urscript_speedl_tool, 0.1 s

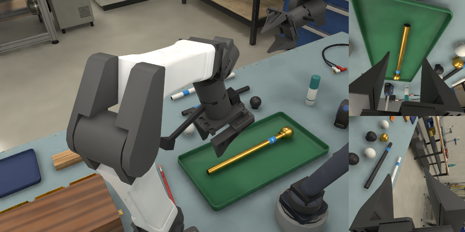R 238 424 832, -91 33 -26, -37 -92 12, 60. L 48 516 518, 26 95 17, -46 -4 89, 60. Camera 614, -4 63 77, 100 7 0

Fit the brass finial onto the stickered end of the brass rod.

speedl(in_tool([0.000, 0.000, 0.000, 0.00, 0.00, 0.00]), a=5) # right
rq_move(52) # right
speedl(in_tool([0.032, 0.016, -0.085, 0.03, 0.00, -0.01]), a=5) # left
rq_move(51) # left
